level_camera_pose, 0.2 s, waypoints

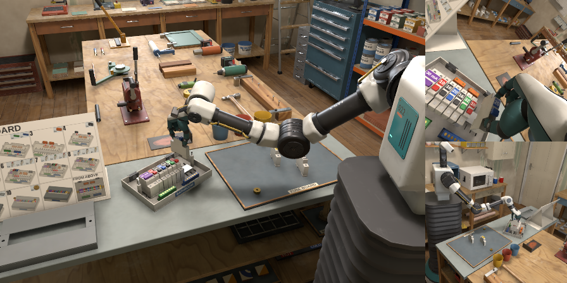R -123 656 1061, 0 100 0, -75 0 66, 25, tips 15 19 124, 15 73 125, 7 45 63, -10 43 56, -22 42 51. Base. Camera 812, 0 53 85, 100 1 0
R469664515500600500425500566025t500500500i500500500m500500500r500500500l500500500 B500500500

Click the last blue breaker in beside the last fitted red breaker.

R468664515501600501428500570010t501520496i503481495m500499500
